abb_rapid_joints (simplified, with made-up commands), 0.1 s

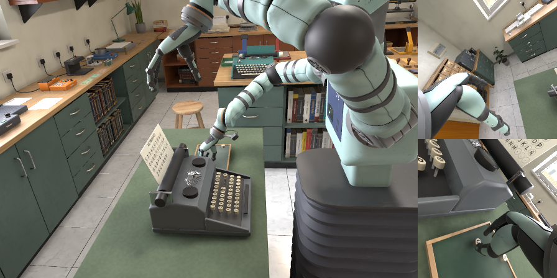R joints 50 65 -72 97 62 -37 40, 497 -251 42, 0 0 -100, 88 48 0, 11, tips 13 22 104, 13 56 105, 6 36 62. L joints 138 72 -99 97 134 -115 115, 469 239 545, 0 0 -100, -87 -50 0, 81, tips 13 10 103, 18 -89 104, 3 -90 105. Torso joints 320. Base. Camera 306 888 746, 14 -88 -46, -99 -12 -7
T_ROB_R: MoveAbsJ [49.8,64.6,-72.2,97.3,61.7,-36.7,40.2], v10, fine, tool0;
T_ROB_R: g_MoveTo 11.3;
T_ROB_R: Set_thumb [13.0,22.4,104.2];
T_ROB_R: Set_index [12.7,56.4,104.9];
T_ROB_R: Set_middle [5.5,36.3,62.3];
T_ROB_L: MoveAbsJ [138.2,71.8,-98.9,97.2,133.8,-115.0,115.0], v10, fine, tool0;
T_ROB_L: g_MoveTo 80.6;
T_ROB_L: Set_thumb [12.7,10.3,103.3];
T_ROB_L: Set_index [17.8,-89.0,104.3];
T_ROB_L: Set_middle [3.4,-89.5,105.2];
Set_torso [320.0];
Set_base [0.0,0.0,0.0];

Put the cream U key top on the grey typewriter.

T_ROB_R: MoveAbsJ [49.4,63.8,-72.3,96.1,61.3,-35.9,39.6], v50, fine, tool0;
T_ROB_R: g_MoveTo 11.4;
T_ROB_R: Set_thumb [12.8,22.4,104.0];
T_ROB_R: Set_index [12.6,56.3,104.9];
T_ROB_R: Set_middle [5.5,36.2,62.3];
Set_base [0.1,0.1,0.0];
